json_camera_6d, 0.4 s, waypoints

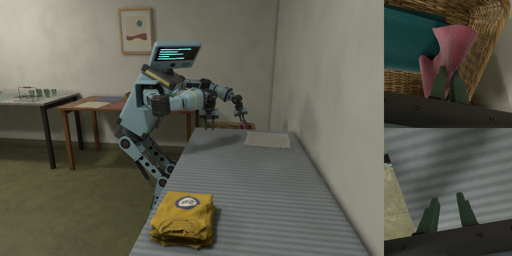R 105 0 1645, 4 89 45, 99 3 -15, 30. L 435 -44 2321, 29 93 23, 95 -23 -23, 9. Base. Camera 1388, -1 -96 -29
{"right": {"position": [0.105, 0.000, 1.645], "rotation": [0.147, -0.448, 0.882, 0.988, 0.033, -0.148], "gripper": 0.030}, "left": {"position": [0.435, -0.044, 2.321], "rotation": [0.155, -0.287, 0.945, 0.945, -0.235, -0.226], "gripper": 0.009}, "base": [0.000, 0.000, 0.000]}

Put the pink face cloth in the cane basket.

{"right": {"position": [0.105, 0.000, 1.645], "rotation": [0.147, -0.447, 0.882, 0.988, 0.033, -0.148], "gripper": 0.030}, "left": {"position": [0.364, 0.014, 2.350], "rotation": [0.159, -0.289, 0.944, 0.902, -0.345, -0.258], "gripper": 0.005}, "base": [0.000, 0.000, 0.000]}
